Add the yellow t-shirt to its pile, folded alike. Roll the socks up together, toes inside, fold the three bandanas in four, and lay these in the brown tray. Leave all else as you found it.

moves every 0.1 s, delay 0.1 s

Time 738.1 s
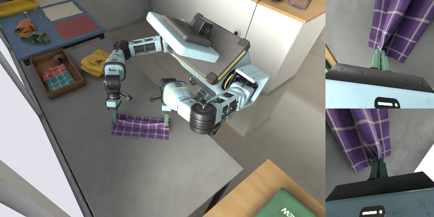C550 R434732421497589455492455411002e437690522 L504730415496589455508545589002e537661372

R501479509507500499500 L501479509507500499500
R501479511508500499500 L501479511507500499500
R501481513508500499500 L501481512507499499500
R501483516508500499500 L502483516507499499500
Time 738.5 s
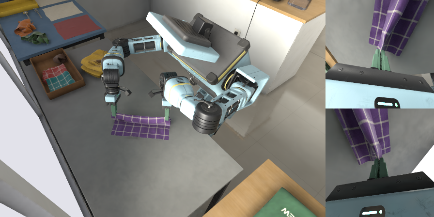C550 R434723424497593464492464407002e437684520 L504722418497593464508536593002e540658370

R501485520508500500500 L502484521508500499500
R502486524508500500500 L502486525508500499500
R503487527508500499500e499487511 L502487526508500499500
R502490528508500499500e499488512 L503490527508500500500e494495508
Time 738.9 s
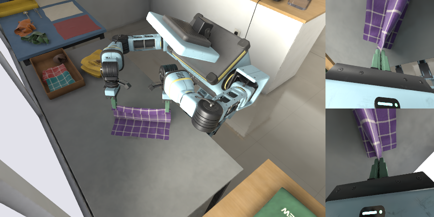C550 R435716433498597475492475404002e436679522 L505715427498597474508526596002e539656372

R503494528508500499500 L503493528508500500500
R503498527508500499500 L503498527508500499500
R502503526508500499500 L503504526507500499500
R502508525507500499500 L502508525507500499500
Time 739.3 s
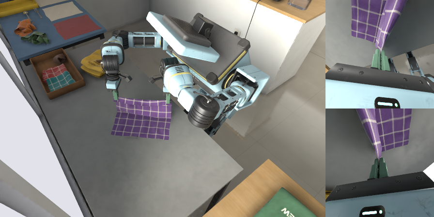C550 R436713445499599486492486401002e436675527 L506712439499599486508514599002e536655375

R503512524507500499500 L502512525507500499500
R502515524507501499500 L502515523507500500500
R502516523506500499500 L502516522506500500500
R502516521504500500500 L502516521504500500500
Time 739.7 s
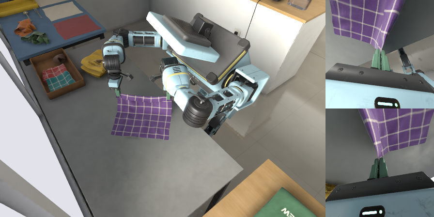C550 R436718455500600496491496400002e436677533 L507716449499600496508504600002e532660378

R502517518502500500500 L502517519
R502518517 L502518517
R502519515e502505517 L502519515
R501517512 L501517512
